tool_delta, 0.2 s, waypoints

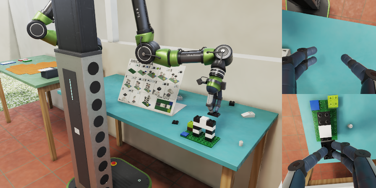R 306 421 911, 3 100 3, 65 -4 76, 8, tips 0 -11 146, 12 13 147, -12 14 148. L -346 428 1487, -1 100 0, -78 0 63, 50, tips 0 34 145, 12 -33 146, -12 -33 146. Base. Camera 581, -1 35 94, 100 2 0

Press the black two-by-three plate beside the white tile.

R497495504501499501492t500517492i500490496m500485494 L500500500500500500501t500500500i500500500m500500500 B500500500
